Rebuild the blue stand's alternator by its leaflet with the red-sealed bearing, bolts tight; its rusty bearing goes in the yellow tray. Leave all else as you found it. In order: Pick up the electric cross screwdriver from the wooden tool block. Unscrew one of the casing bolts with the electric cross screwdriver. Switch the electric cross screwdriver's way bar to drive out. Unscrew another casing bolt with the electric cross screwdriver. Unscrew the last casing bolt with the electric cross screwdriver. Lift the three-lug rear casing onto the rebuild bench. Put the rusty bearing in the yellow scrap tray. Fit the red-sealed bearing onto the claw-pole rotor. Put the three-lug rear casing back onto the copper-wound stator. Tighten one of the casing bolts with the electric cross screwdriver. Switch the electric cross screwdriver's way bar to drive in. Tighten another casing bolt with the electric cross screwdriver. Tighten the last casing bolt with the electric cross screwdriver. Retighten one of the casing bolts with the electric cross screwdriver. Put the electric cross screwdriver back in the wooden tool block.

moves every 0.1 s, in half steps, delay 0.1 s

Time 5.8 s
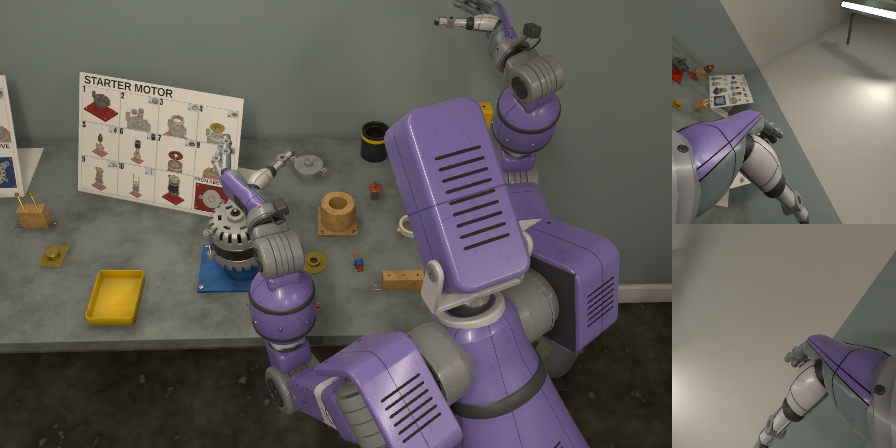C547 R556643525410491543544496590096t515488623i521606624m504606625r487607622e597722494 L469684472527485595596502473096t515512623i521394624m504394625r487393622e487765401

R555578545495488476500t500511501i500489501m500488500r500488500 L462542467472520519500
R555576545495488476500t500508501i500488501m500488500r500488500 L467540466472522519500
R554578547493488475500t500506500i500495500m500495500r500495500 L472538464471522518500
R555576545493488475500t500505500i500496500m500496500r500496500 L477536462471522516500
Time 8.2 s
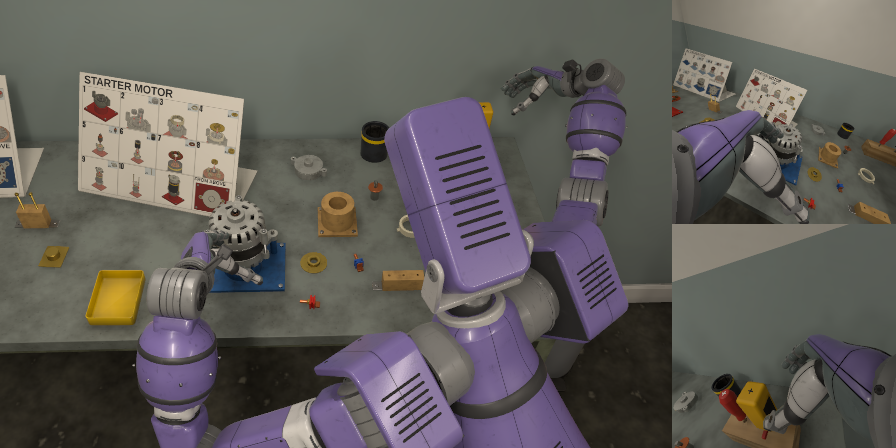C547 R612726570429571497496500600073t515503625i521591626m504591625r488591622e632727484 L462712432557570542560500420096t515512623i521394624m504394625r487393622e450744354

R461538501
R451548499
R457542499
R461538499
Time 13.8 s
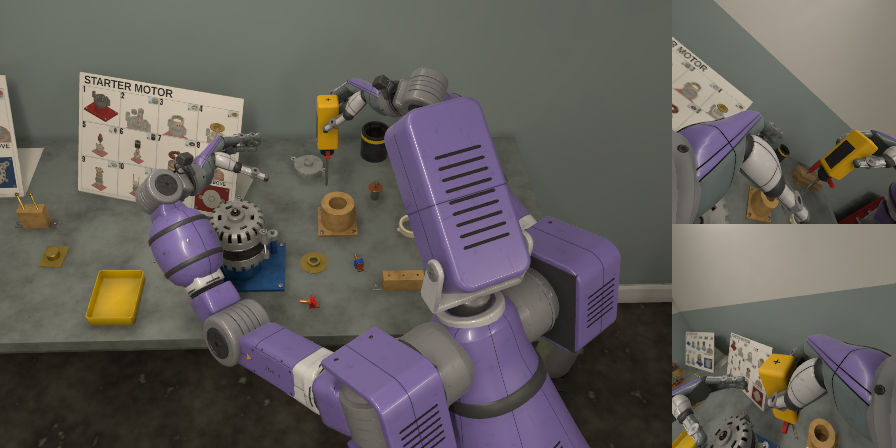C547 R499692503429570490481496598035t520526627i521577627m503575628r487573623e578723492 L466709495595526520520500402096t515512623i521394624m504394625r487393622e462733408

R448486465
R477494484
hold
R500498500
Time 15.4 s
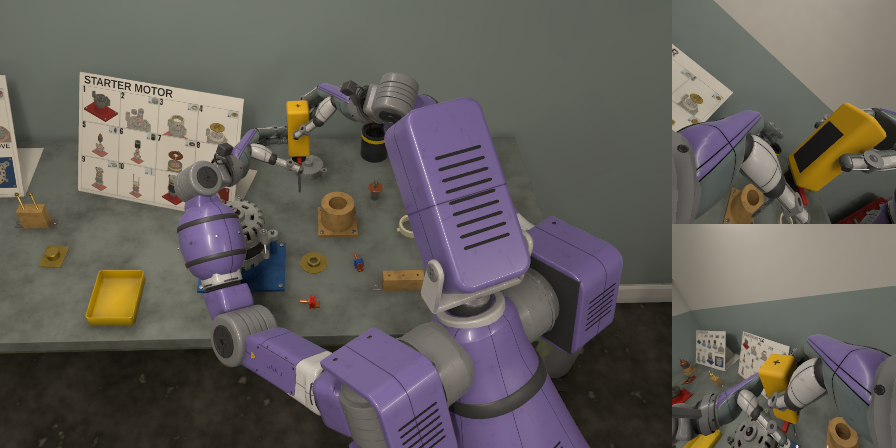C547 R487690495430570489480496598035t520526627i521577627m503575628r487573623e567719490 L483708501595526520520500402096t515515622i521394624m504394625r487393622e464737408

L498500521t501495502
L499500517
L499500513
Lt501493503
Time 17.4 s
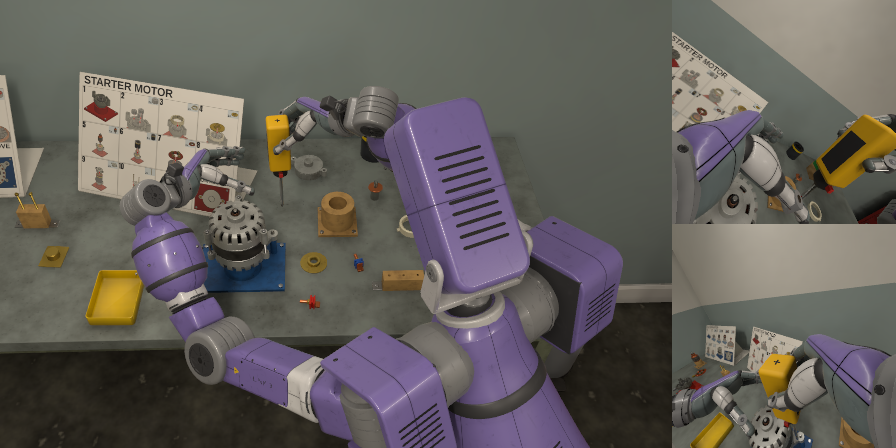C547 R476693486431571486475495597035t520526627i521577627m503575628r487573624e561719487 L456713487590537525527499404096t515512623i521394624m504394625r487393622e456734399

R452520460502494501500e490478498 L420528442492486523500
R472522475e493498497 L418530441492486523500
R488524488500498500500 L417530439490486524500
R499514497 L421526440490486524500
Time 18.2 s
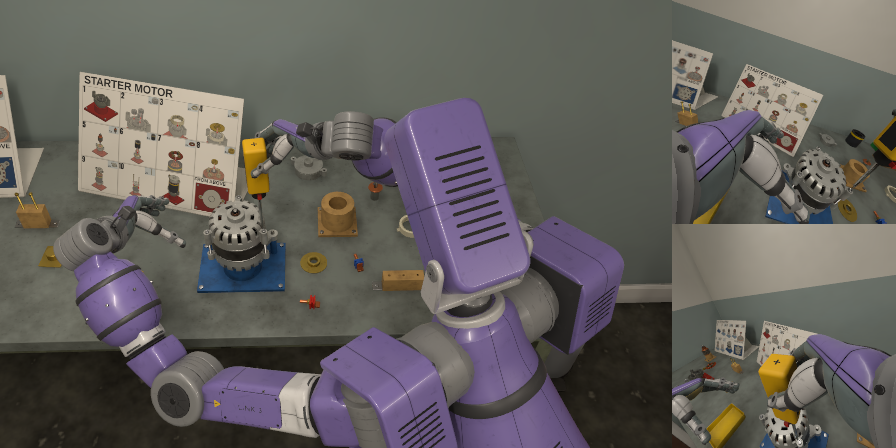C547 R467699478431571484471494596035t520526627i521577627m503575628r487573624e559717486 L422726463566567534546500411096t515512623i521394624m504394625r487393622e446730379

hold
L500500500
hold
hold
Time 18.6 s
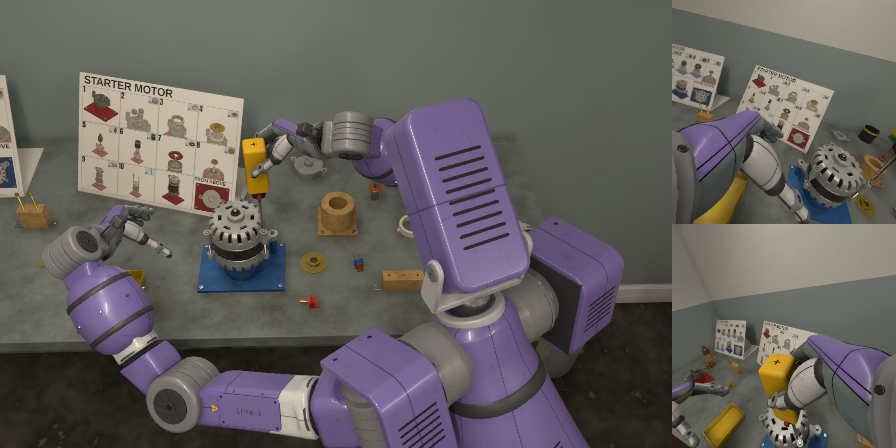C547 R467699478431571484471494596035t520526627i521577627m503575628r487573624e558717486 L418727460562571534548500412096t515512623i521394624m504394625r487393622e445729376

R503500499502500501500
R506502501504500500500 L500500500
R506506501
R504506502
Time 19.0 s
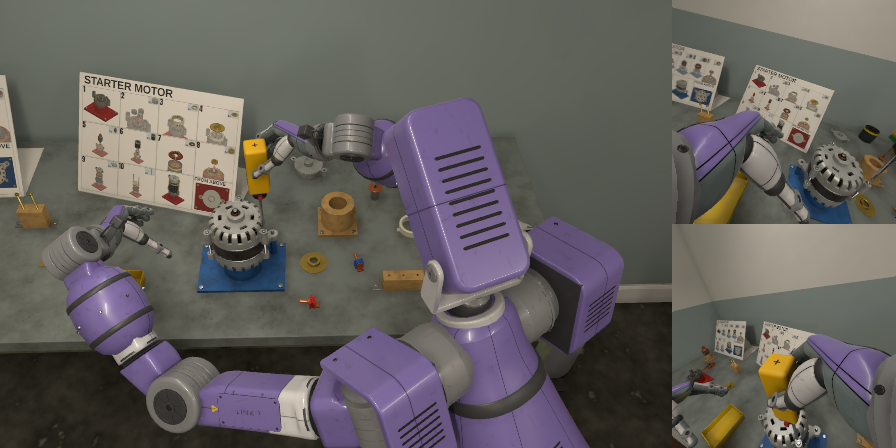C547 R468700478431571485471492595035t520526627i521577627m503575628r487573624e559718486 L418727460562571534548500412096t515512623i521394624m504394625r487393622e445729376

R500506500
R500506500
R500506500
R500506500
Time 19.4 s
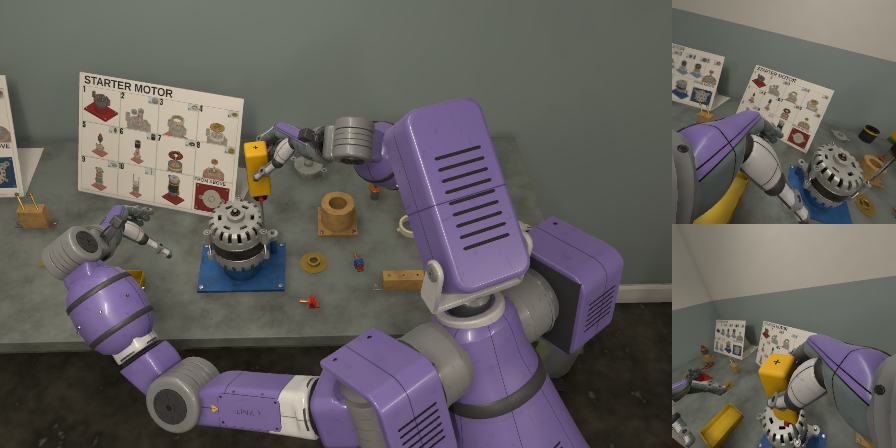C547 R468701478431571485471493595035t520526627i521577627m503575628r487573624e559718486 L418727460562571534548500412096t515512623i521394624m504394625r487393622e445729376

R501506498
R503506499
R502506501
hold
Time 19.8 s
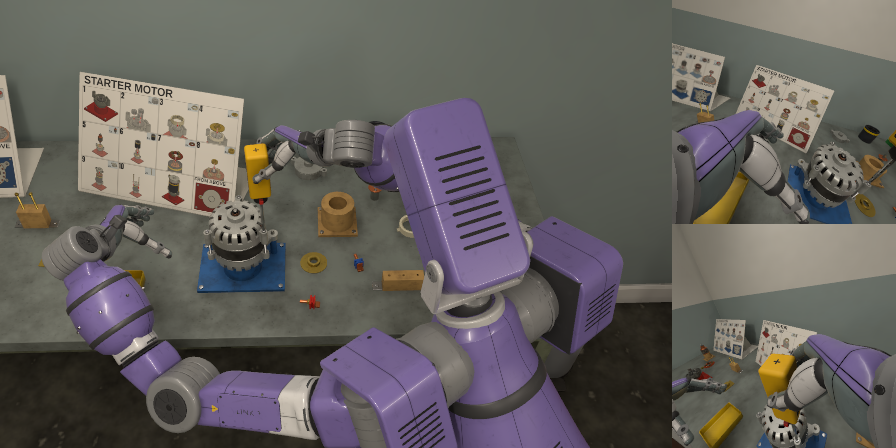C547 R468702478431571485471492595035t521526627i521577627m503575628r487573623e560720486 L418727460562571534548500412096t515512623i521394624m504394625r487393622e445729376

R500504500
hold
hold
R500514500
R500520500
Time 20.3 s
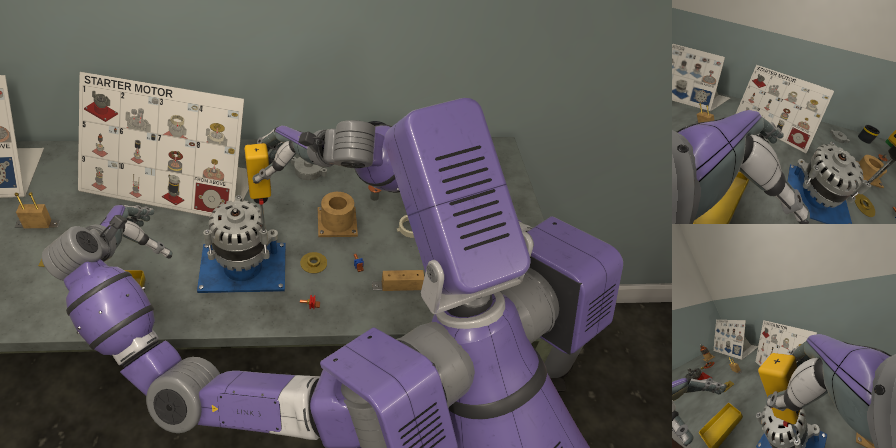C547 R468702478431571485471492595035t521526627i521578627m503575628r487573623e560720487 L418727460562571534548500412096t515512623i521394624m504394625r487393622e445729376

R500522500
hold
hold
hold
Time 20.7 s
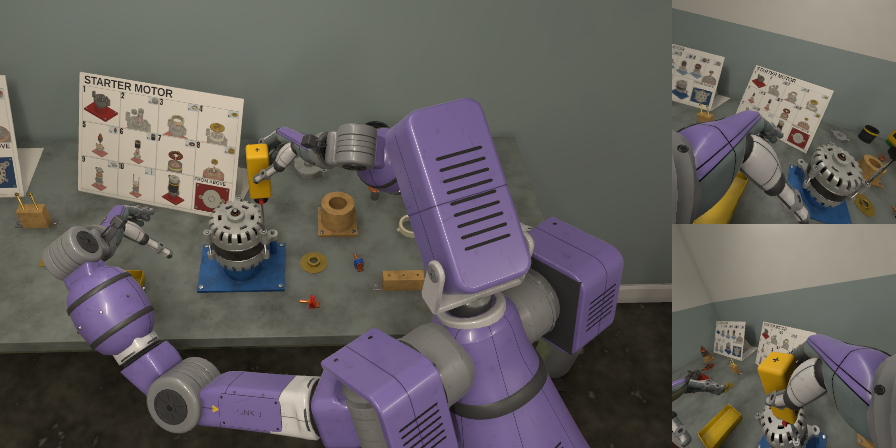C547 R468703479430570486472491595035t523527627i521578627m503575627r487572623e561721487 L418727460562571534548500412096t515512623i521394624m504394625r487393622e445729376

hold
hold
hold
hold
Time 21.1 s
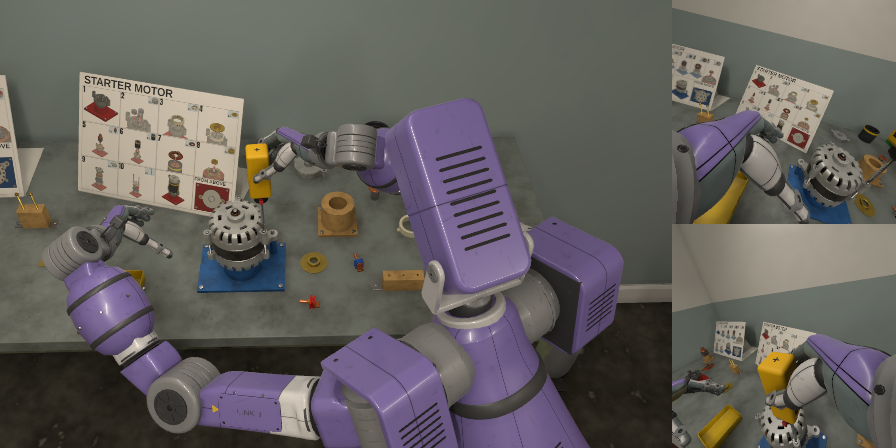C547 R468703479430570486472491595035t524527627i521578627m504575627r488572623e561721487 L418727460562571534548500412096t515512623i521394624m504394625r487393622e445729376

R496516500
hold
hold
hold
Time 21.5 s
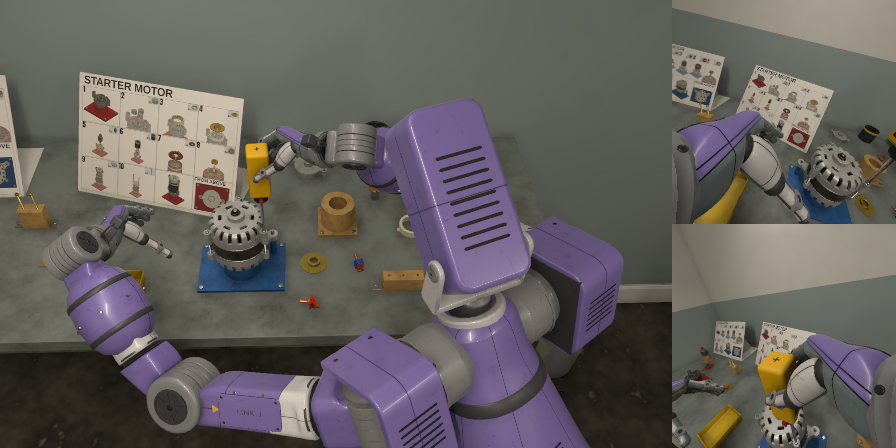C547 R468703479430570486472491595035t524527627i521578627m504575627r488572623e561721487 L418727460562571534548500412096t515512623i521394624m504394625r487393622e445729376

hold
hold
hold
R494518498
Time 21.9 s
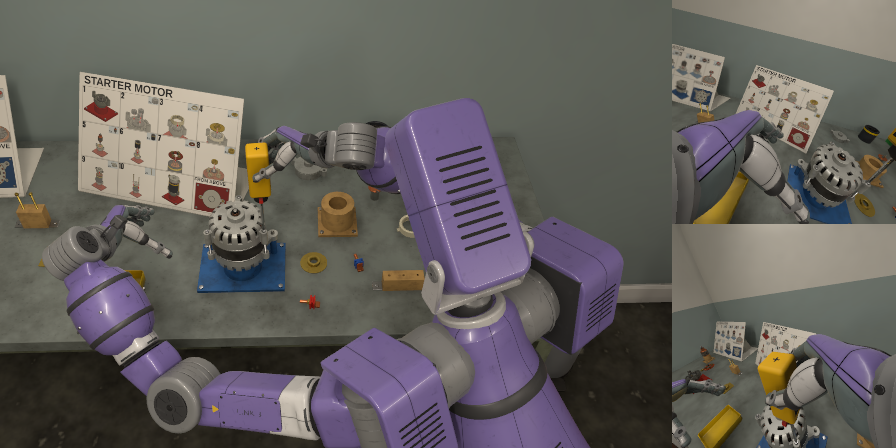C547 R468703479430570486472491595034t524527627i521578627m504575627r488572623e561721487 L418727460562571534548500412096t515512623i521394624m504394625r487393622e445729376

hold
R496518498
hold
R496518498
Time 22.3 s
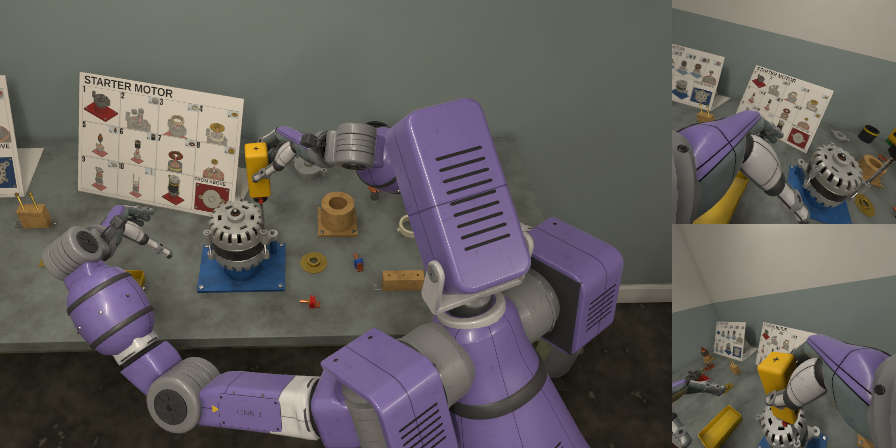C547 R468702479430570486472490595034t524527627i521578627m504575627r488572623e561721487 L418727460562571534548500412096t515512623i521394624m504394625r487393622e445729376

R496518498
R496518498
hold
R496518498
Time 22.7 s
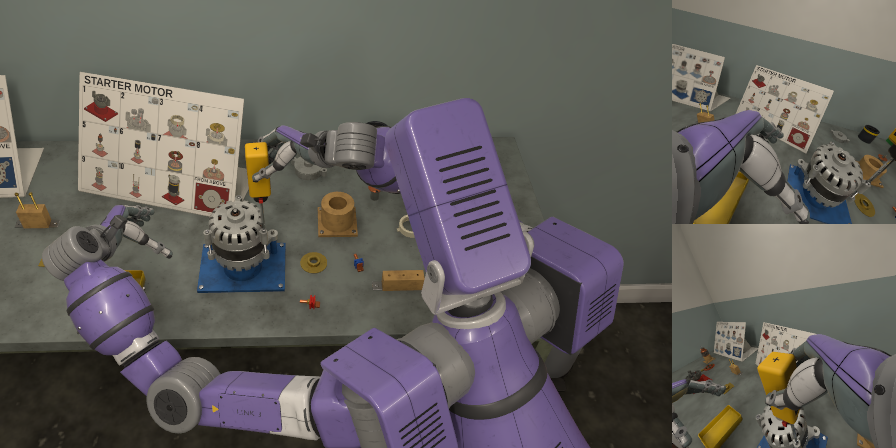C547 R468702479430570486472490595034t524527627i521578627m504575627r488572623e561720487 L418727460562571534548500412096t515512623i521394624m504394625r487393622e445729376

hold
R496518498
hold
hold
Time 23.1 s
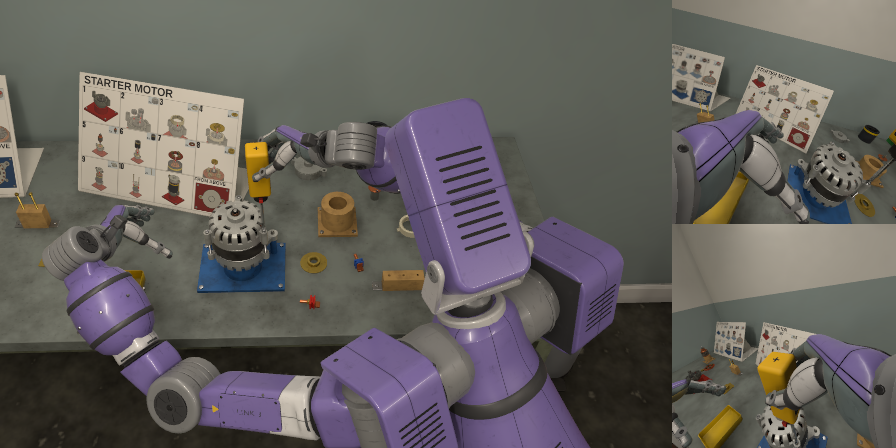C547 R468702478430570486472490595035t524527627i521578627m504575627r488572623e561720487 L418727460562571534548500412096t515512623i521394624m504394625r487393622e445729376

R496516500
hold
hold
hold
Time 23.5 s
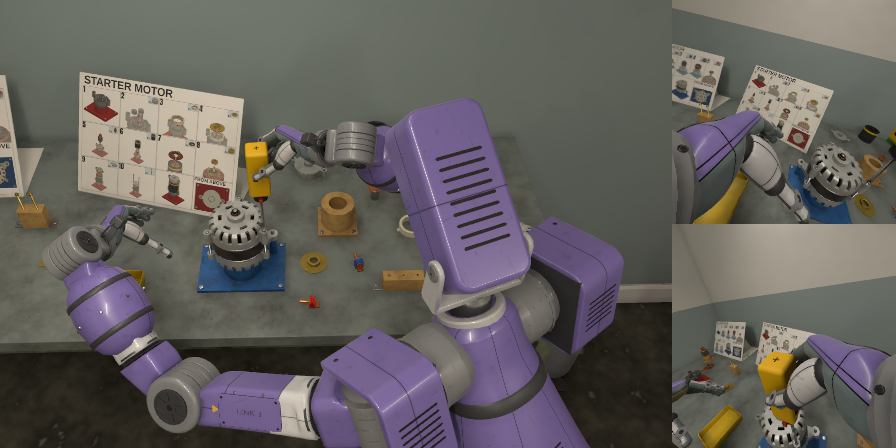C547 R468702479430570486472491595035t524527627i521578627m504575627r488572623e560720487 L418727460562571534548500412096t515512623i521394624m504394625r487393622e445729376

R496508498
R496500498
R496500498
hold
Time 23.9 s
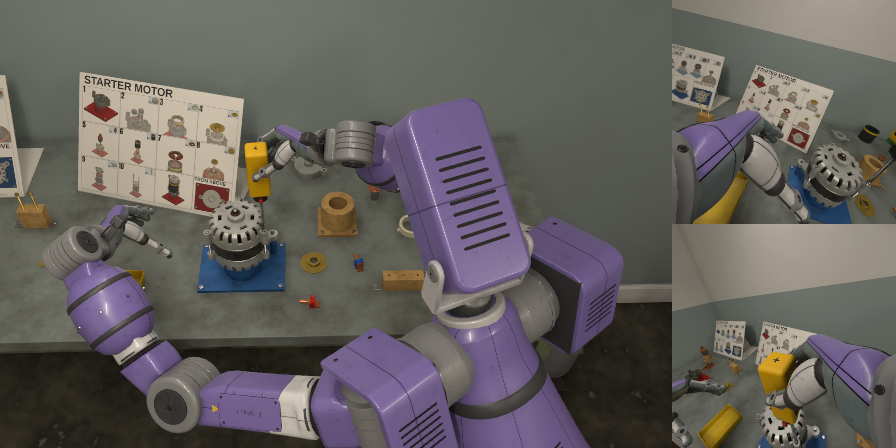C547 R468702479431571486471491595035t523527627i521578627m503575627r487572623e560720486 L418727460562571534548500412096t515512623i521394624m504394625r487393622e445729376

R501500498
hold
hold
hold
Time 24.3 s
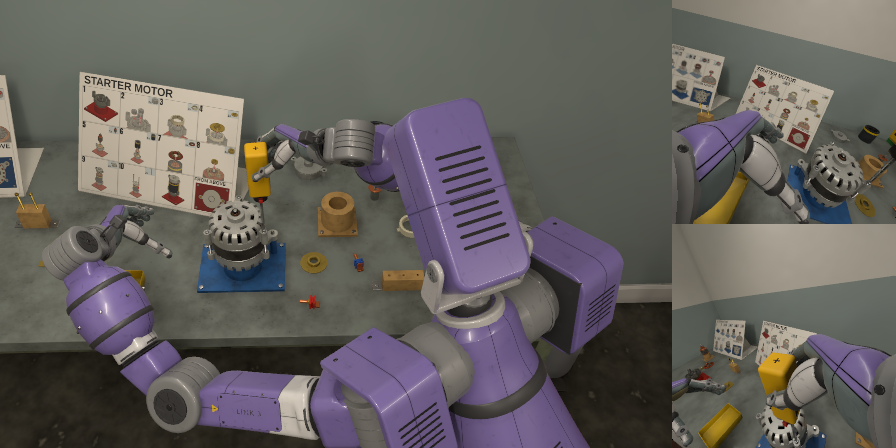C547 R468702478431571486471492595035t522527627i521578627m503575628r487572623e560719486 L418727460562571534548500412096t515512623i521394624m504394625r487393622e445729376

hold
R500488500
R498474499
R492464499e488472497
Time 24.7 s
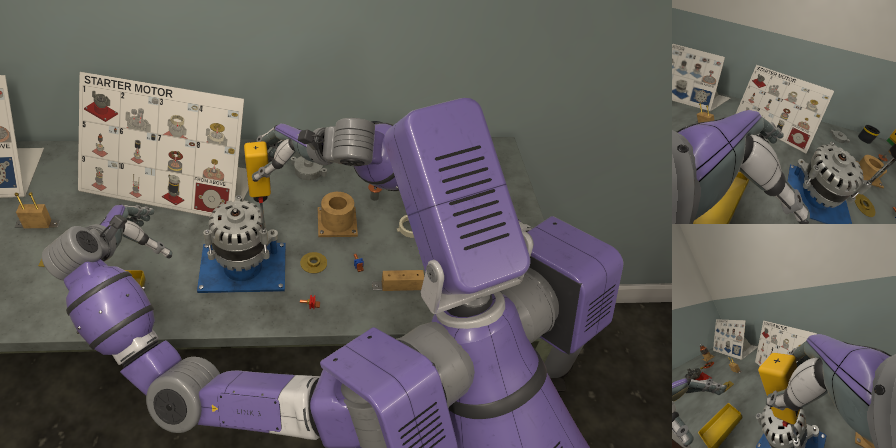C547 R468701479432571485471492595035t522527627i521578627m503575628r487572623e559719486 L418727460562571534548500412096t515512623i521394624m504394625r487393622e445729376

R481468498e493458501
R457478499e484456496
R435488499e465468481
R417494495e449476467
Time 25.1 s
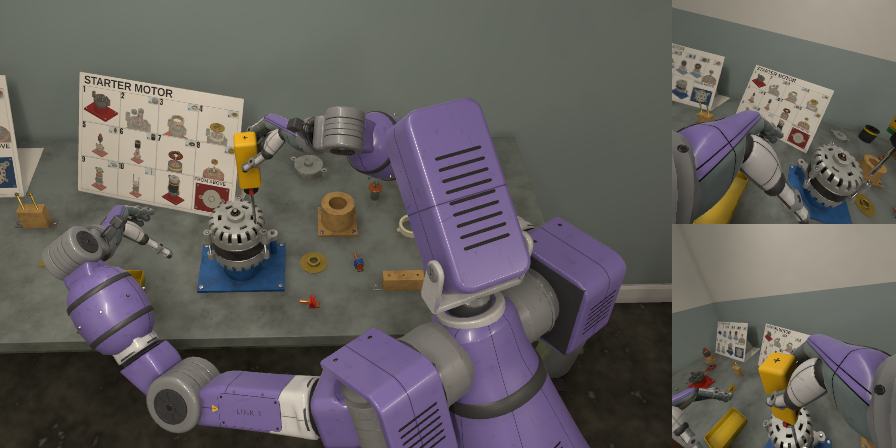C547 R462695478432571485471493595035t522527627i521578627m503575628r487572623e557712486 L418727460562571534548500412096t515512623i521394624m504394625r487393622e445729376

R411498495e447480462
R413500496e449476461
R421502497501500503500e457472464
R447510497e476480479
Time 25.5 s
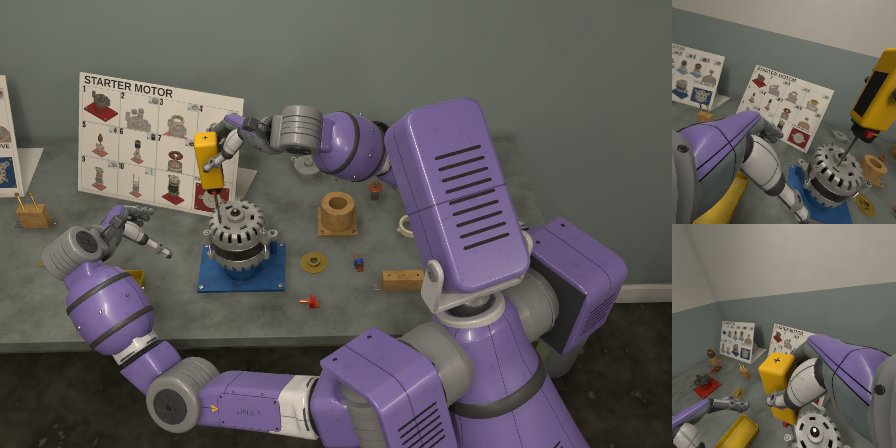C547 R444695477432572485471493595035t522527627i521578627m503575628r487572623e546706478 L418728460562571534548500412096t515512623i521394624m504394625r487393622e445729376

R475516498e494496493
R493514501e500504500
R499506502e503500503
hold
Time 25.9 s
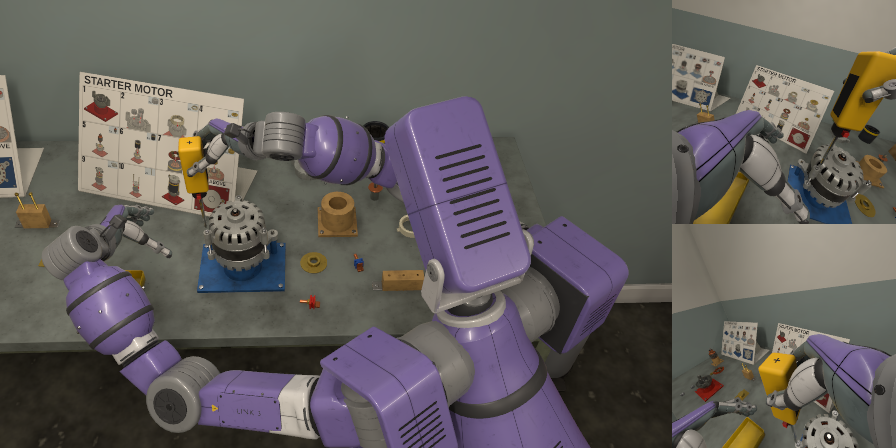C547 R438698477431571485471492595035t522527627i521578627m503575628r487572623e543704476 L418728460562571534548500412096t515512623i521394624m504394625r487393622e445729376

hold
hold
hold
R500500500
hold
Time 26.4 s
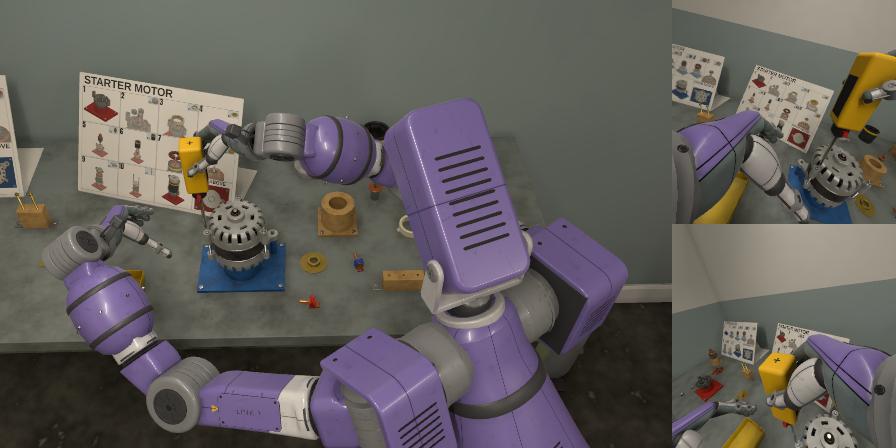C547 R438698477431571485471492595035t522527627i521578627m503575628r487572623e543704476 L418727460562571534548500412096t515512623i521394624m504394625r487393622e445729376

hold
R502504496504500502500
R504508495507500503500
R503510497
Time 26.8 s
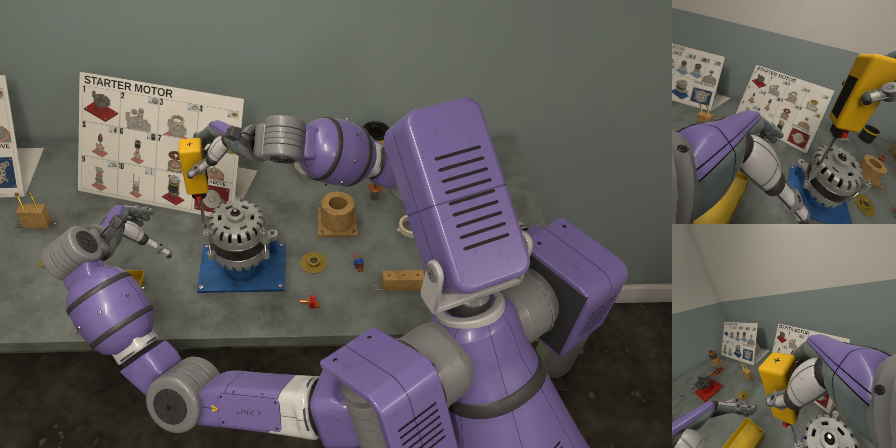C547 R438699477431571486471490595035t522527627i521578627m503575628r487572623e543704476 L418727460562571534548500412096t515512623i521394624m504394625r487393622e445729376

R503508499
R500506500
R500506500
R500506500
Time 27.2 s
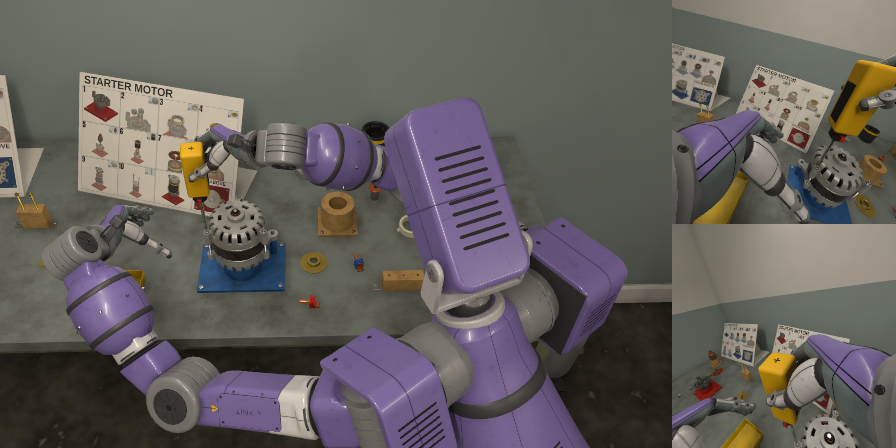C547 R438701477430570487471489595035t522527627i521578627m503575628r487572623e544706477 L418727460562571534548500412096t515512623i521394624m504394625r487393622e445729376

R500506500
R502506501
R502506501
R503506499
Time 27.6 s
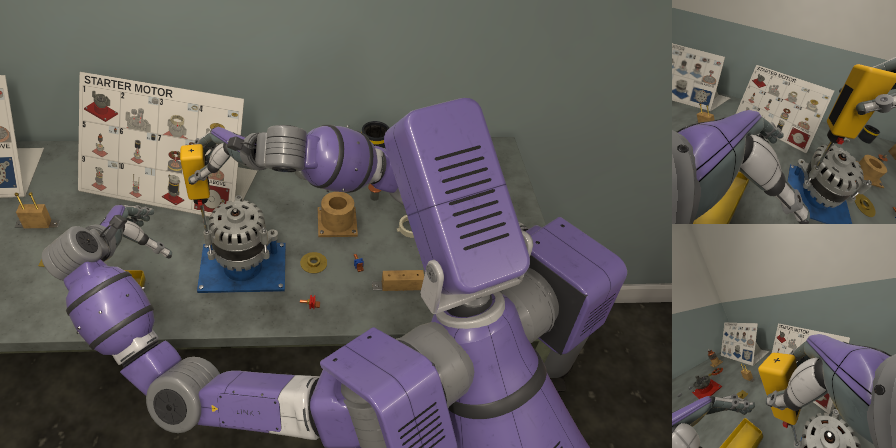C547 R438702477430570487471489595035t522527627i521578627m503575628r487572623e544707477 L418727460562571534548500412096t515512623i521394624m504394625r487393622e445729376

R501506498
R500506500
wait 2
R498514499
R498520499
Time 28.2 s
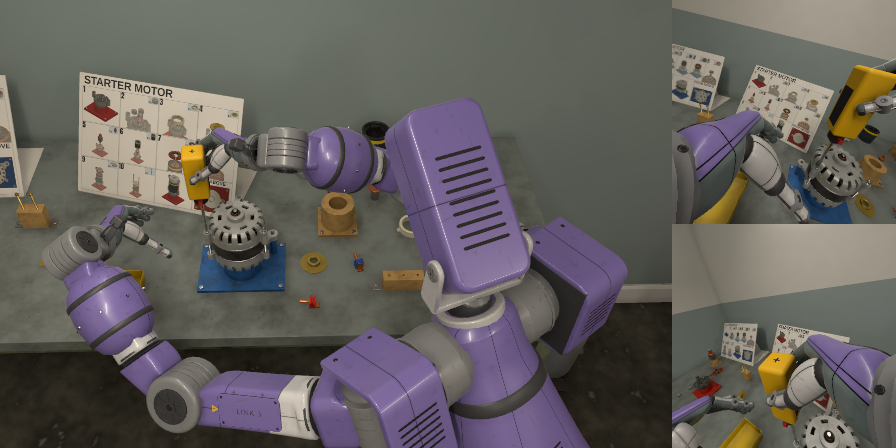C547 R439703477430570487471488595035t523527627i521578627m503575628r487572623e544708477 L418727460562571534548500412096t515512623i521394624m504394625r487393622e445729376

R499522502
hold
R497520501
hold
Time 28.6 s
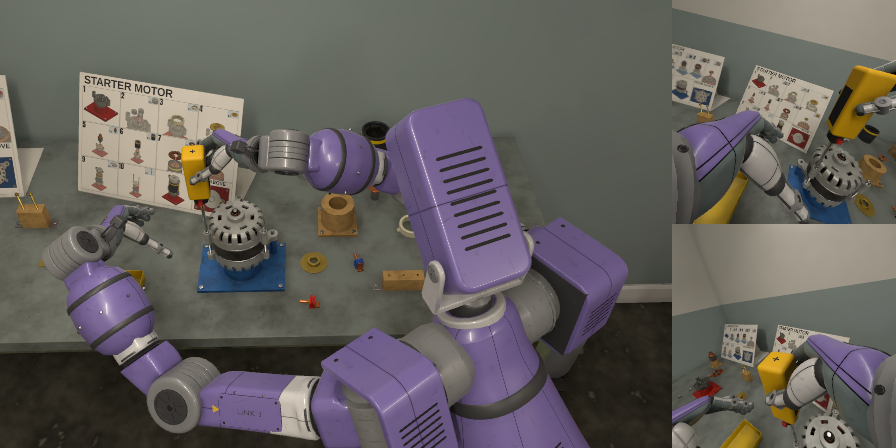C547 R439703477429569488471487595034t524527627i521579627m503575627r487572623e545709477 L418727460562571534548500412096t515512623i521394624m504394625r487393622e445729376

hold
hold
R496518500
hold
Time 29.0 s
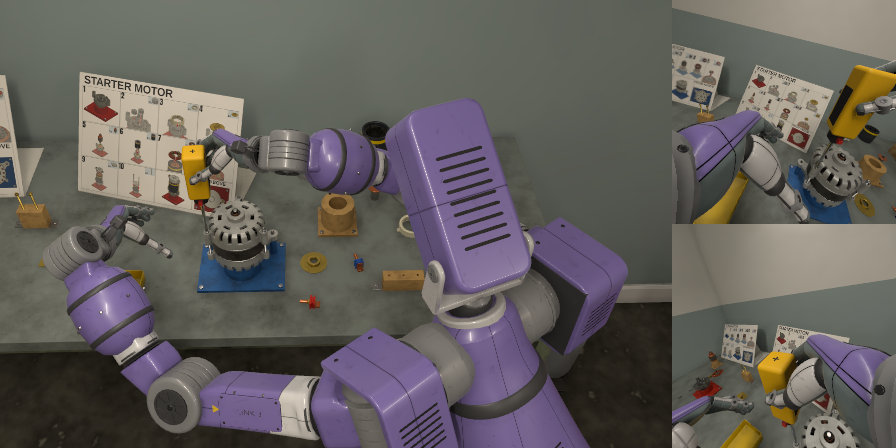C547 R439703477429569488471487595034t524528627i521579627m503575627r488572623e545709477 L418727460562571534548500412096t515512623i521394624m504394625r487393622e445729376

hold
hold
hold
hold
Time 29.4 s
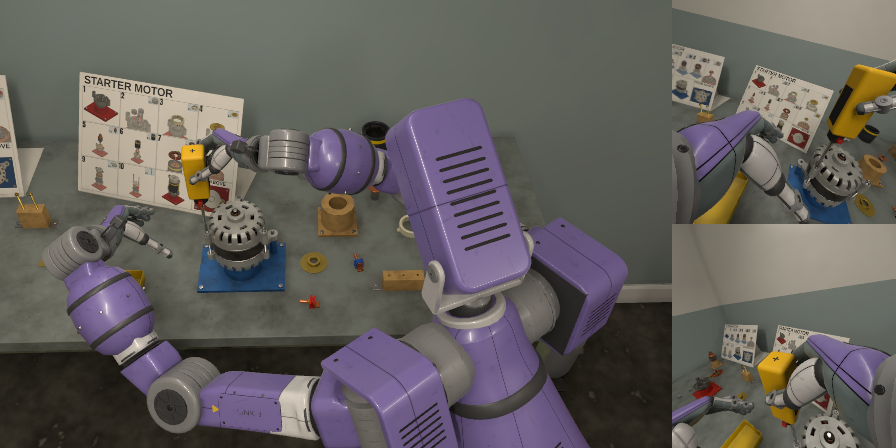C547 R439703477429569488471487595034t524528627i521579627m503575627r488572623e545709477 L418727460562571534548500412096t515512623i521394624m504394625r487393622e445729376

R496518500
hold
hold
hold
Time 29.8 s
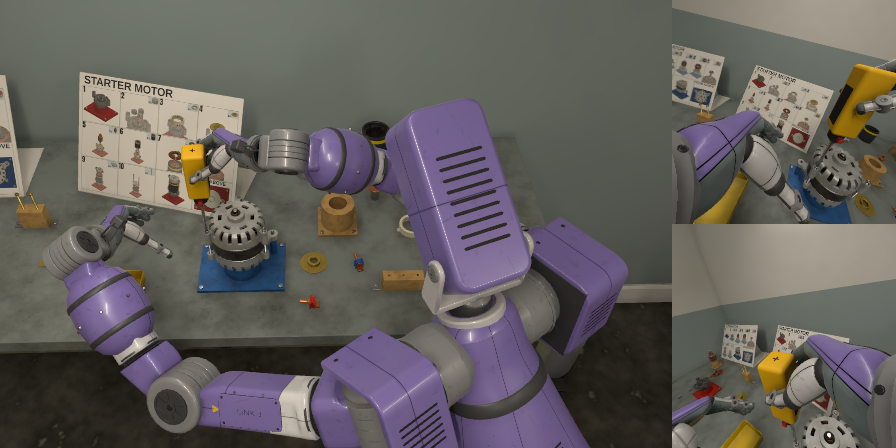C547 R439703477429569488471487595034t524528627i521579627m503575627r488572623e545709477 L418727460562571534548500412096t515512623i521394624m504394625r487393622e445729376

hold
hold
hold
R496518500
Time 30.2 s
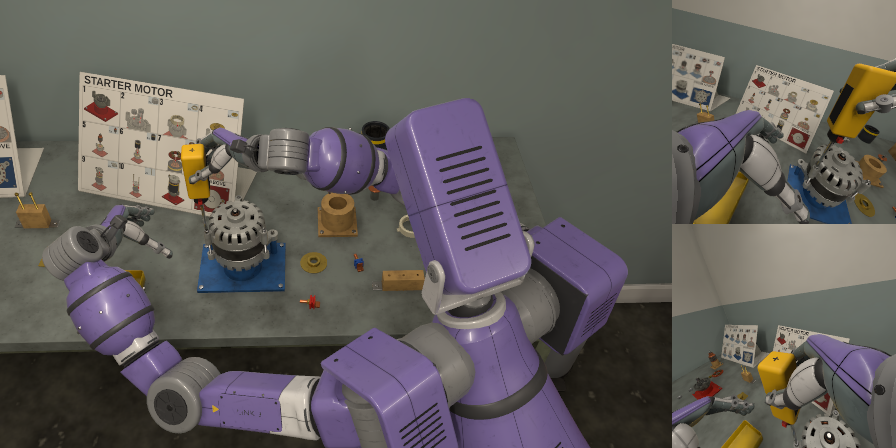C547 R439702477429569488471487595034t524528627i521579627m503575627r488572623e545708477 L418727460562571534548500412096t515512623i521394624m504394625r487393622e445729376

hold
hold
hold
hold
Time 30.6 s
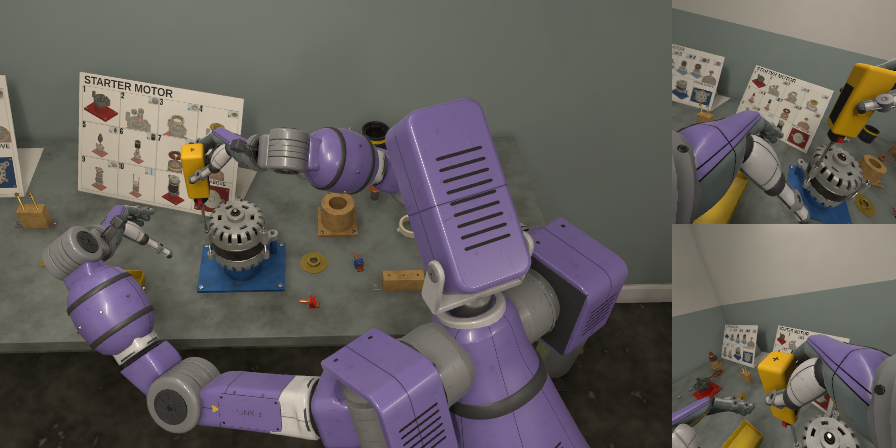C547 R439702477429569488471487595034t524528627i521579627m503575627r488572623e544708477 L418727460562571534548500412096t515512623i521394624m504394625r487393622e445729376

hold
hold
R497518501
hold
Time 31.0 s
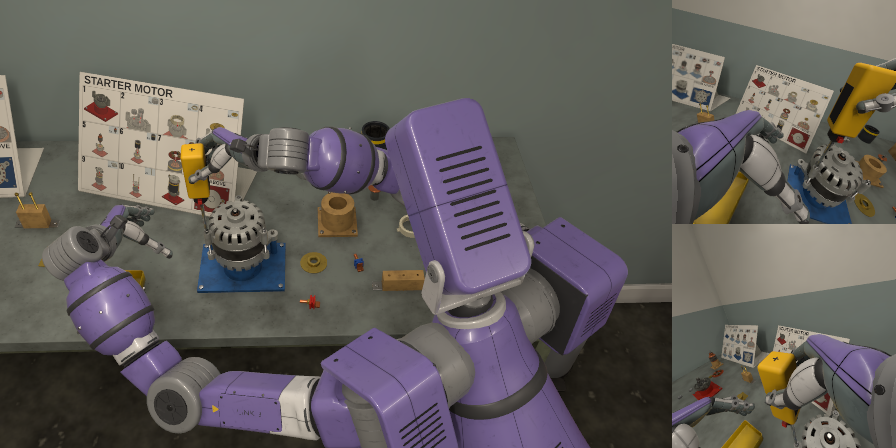C547 R439702477429569488471487595034t524528627i521579627m503575627r488572623e544708477 L418727460562571534548500412096t515512623i521394624m504394625r487393622e445729376

hold
hold
hold
R496516500
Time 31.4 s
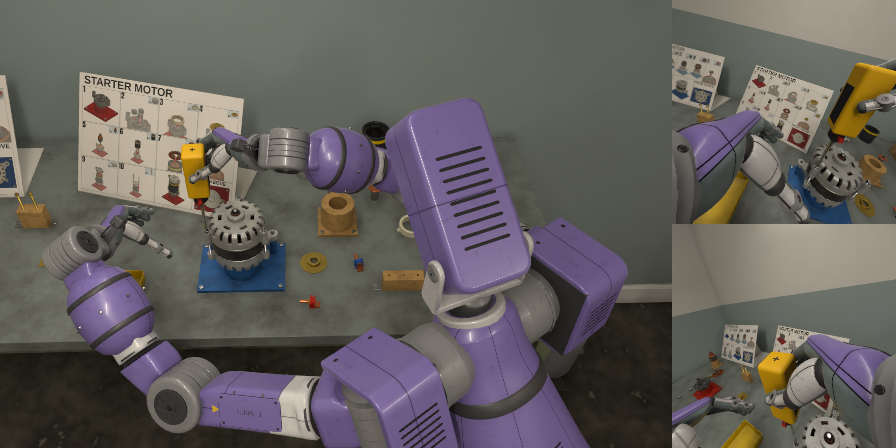C547 R439702477429570488471487595034t524527627i521579627m503575627r488572623e544708477 L418727460562571534548500412096t515512623i521394624m504394625r487393622e445729376

R496510500
R496502500
R497500501
hold
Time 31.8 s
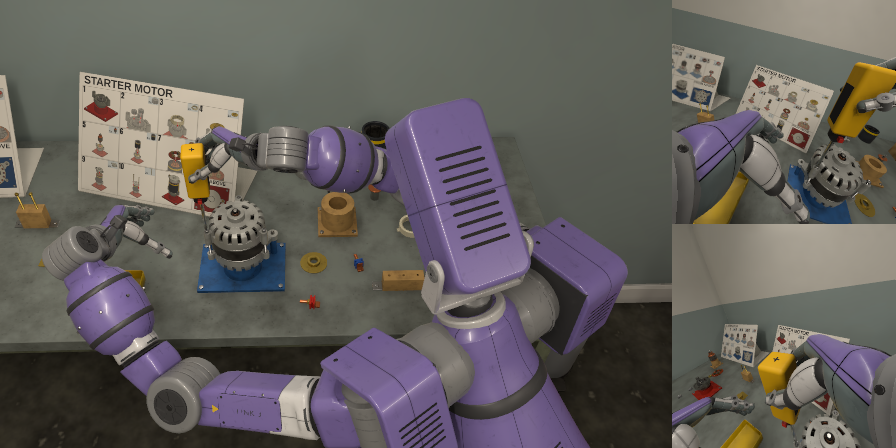C547 R439702477430570488471488595034t524527627i521579627m503575627r487572623e544708477 L418727460562571534548500412096t515512623i521394624m504394625r487393622e445729376

hold
hold
hold
hold
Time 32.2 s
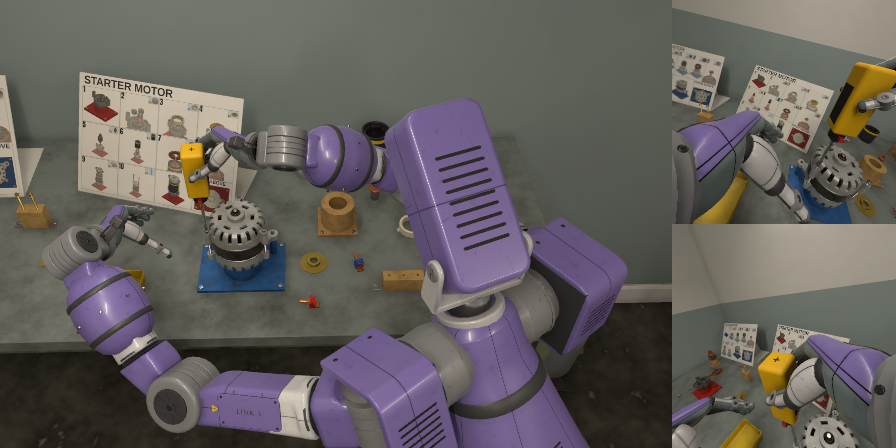C547 R439702477430570487471488595034t524527627i521579627m503575628r487572623e544707477 L418727460562571534548500412096t515512623i521394624m504394625r487393622e445729376

hold
hold
hold
hold
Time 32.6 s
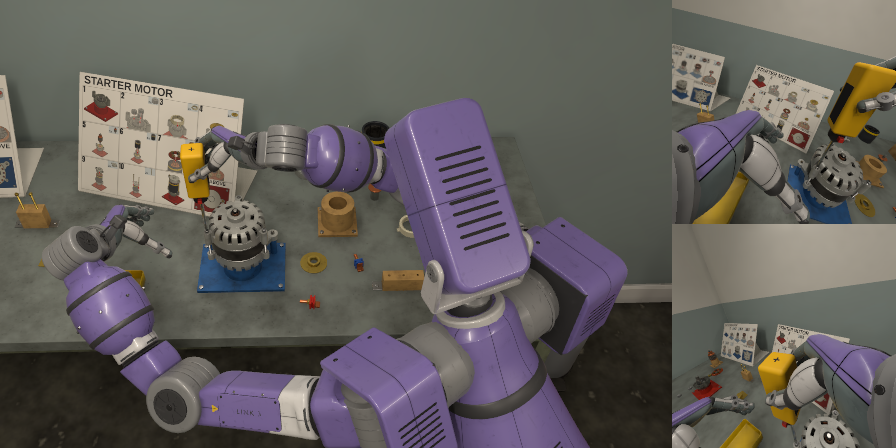C547 R439702477430570487471488595034t524527627i521579627m503575628r487572623e544707477 L418727460562571534548500412096t515512623i521394624m504394625r487393622e445729376

hold
hold
R500488500
R500474500
